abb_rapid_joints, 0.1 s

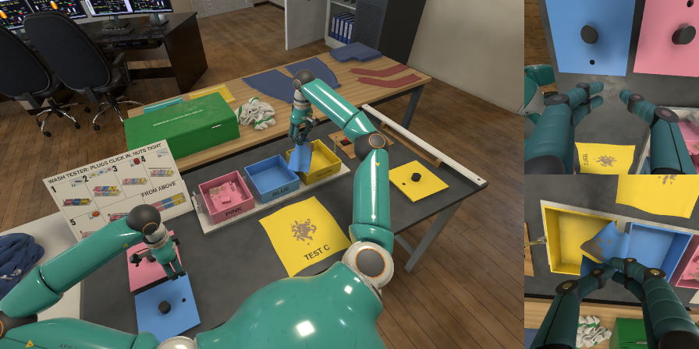R joints 135 72 -80 58 104 -110 -83, 604 -351 209, -1 4 -100, -22 97 4, 0, tips 0 -4 142, 12 5 144, -12 6 145. L joints 139 88 -81 132 -61 92 75, 368 204 131, 0 0 -100, 100 1 0, 22, tips 0 20 145, 12 -19 146, -12 -19 147. Torso joints 336. Base. Camera -85 67 850, 66 -24 -71, -42 -90 -9
T_ROB_R: MoveAbsJ [134.9,71.6,-80.0,58.4,104.0,-109.6,-83.5], vmax, fine, tool0;
T_ROB_R: g_MoveTo 0.0;
T_ROB_R: Set_thumb [0.0,-4.5,142.0];
T_ROB_R: Set_index [11.5,5.0,144.4];
T_ROB_R: Set_middle [-11.5,6.2,144.8];
T_ROB_L: MoveAbsJ [139.5,88.0,-80.9,131.7,-61.1,91.5,74.8], vmax, fine, tool0;
T_ROB_L: g_MoveTo 22.3;
T_ROB_L: Set_thumb [0.0,20.1,145.2];
T_ROB_L: Set_index [11.5,-19.2,146.5];
T_ROB_L: Set_middle [-11.5,-19.4,146.7];
Set_torso [336.0];
Set_base [0.0,0.0,0.0];

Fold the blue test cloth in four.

T_ROB_R: MoveAbsJ [134.6,69.7,-80.1,54.3,103.4,-109.3,-79.1], vmax, fine, tool0;
T_ROB_R: Set_thumb [0.0,22.3,122.8];
T_ROB_R: Set_index [11.5,-18.0,130.4];
T_ROB_R: Set_middle [-11.5,-17.3,131.3];
T_ROB_L: Set_thumb [0.0,20.1,145.3];
T_ROB_L: Set_index [11.5,-19.7,146.3];
T_ROB_L: Set_middle [-11.5,-19.2,146.8];
Set_base [-0.1,-0.2,0.0];
